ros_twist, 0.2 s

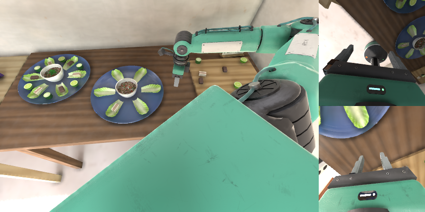R 430 -437 94, 1 0 -100, 60 -80 0, 50. L 609 202 350, 0 0 -100, 0 -100 0, 110. Head -40 58. Camera 108 -46 642, 40 -34 -85, -64 -77 0

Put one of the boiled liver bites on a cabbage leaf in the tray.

right_twist: {linear: {x: -0.092, y: -0.262, z: -0.001}, angular: {x: 0.00, y: 0.01, z: 0.19}}
right_gripper: {position: 0.050}
left_twist: {linear: {x: 0.000, y: 0.001, z: 0.000}, angular: {x: 0.00, y: 0.00, z: 0.00}}
left_gripper: {position: 0.110}
head: {pan: 0.00, tilt: 0.00}
